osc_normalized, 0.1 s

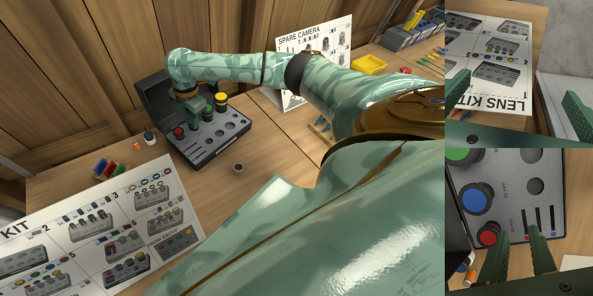R 496 -274 949, 1 -1 -100, -99 -10 -1, 24. L 363 268 1127, -1 1 -100, 30 95 0, 110. Base. Head -42 55. Camera 95 -48 1443, 43 -38 -82, -67 -74 0

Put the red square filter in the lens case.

[-0.026, 0.033, 0.005, 0.004, -0.002, 0.065, 0.57, 0.000, 0.000, 0.000, 0.000, 0.000, 0.000, -1.00, 0.000, 0.000, 0.000, 0.000, 0.000]
